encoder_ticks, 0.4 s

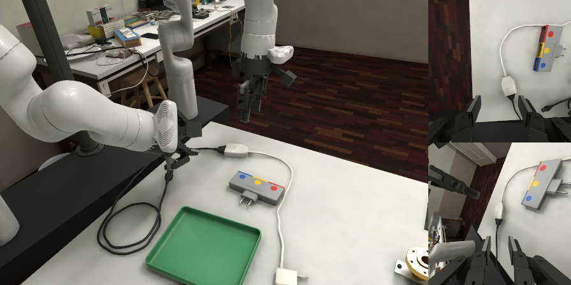R joints 4 31 -24 124 -84 33 80, 380 36 117, 0 77 -64, 44 -57 -69, 30. L joints 32 19 28 112 -20 55 -2, 417 222 121, -4 -13 -99, 17 -98 12, 62. Camera 796 -354 518, -54 61 -58, 78 62 -7
2090,2405,1772,3460,1092,2428,2955,30,2413,2264,2368,3320,1817,2669,2020,62

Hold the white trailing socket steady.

2144,2514,1743,3468,848,2435,3091,30,2500,2370,2420,3283,1755,2717,1860,62
